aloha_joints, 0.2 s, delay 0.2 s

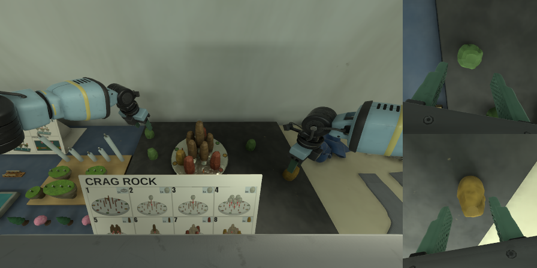R joints 114 58 -121 103 -89 75 8, 428 -363 81, -10 -8 -99, 58 -81 0, 50. L joints 108 32 -117 64 101 -55 14, 642 280 89, 24 -6 -97, -28 -96 -1, 58. Torso joints 492. Base. Head 0 46. Camera 128 0 567, 70 0 -72, 0 -100 0
[1.882, 0.556, -2.048, 1.112, 1.759, -0.966, 0.246, 0.53, 1.992, 1.015, -2.105, 1.802, -1.548, 1.309, 0.131, 0.45, 0.492, 0.000, 0.000, 0.000, -0.001, 0.801]

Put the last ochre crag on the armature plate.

[1.883, 0.556, -2.047, 1.113, 1.759, -0.966, 0.246, 0.53, 1.945, 1.010, -2.114, 1.788, -1.579, 1.264, 0.134, 0.45, 0.492, 0.000, 0.000, 0.000, 0.000, 0.801]
